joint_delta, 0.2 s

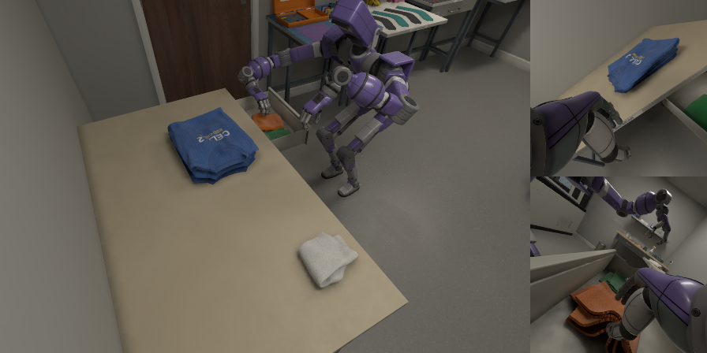R joints 99 42 -59 65 122 -81 -83, 580 -160 720, -4 33 -94, -10 94 33, 43, tips 15 18 124, 21 76 125, 4 76 125, -13 77 122. L joints 131 58 -68 101 71 -86 40, 604 267 933, 0 0 -100, -100 0 0, 42, tips 15 -18 124, 21 -75 126, 4 -76 125, -13 -76 122. Torso joints 220. Base. Camera 1276 1069 1697, -34 -59 -73, -87 48 2

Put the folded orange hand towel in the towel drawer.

R528514493527476488542504t500498500i500501500m500501500r500501500 L500500500500500500500501t500500500i500500500m500500500r500500500 B500500500
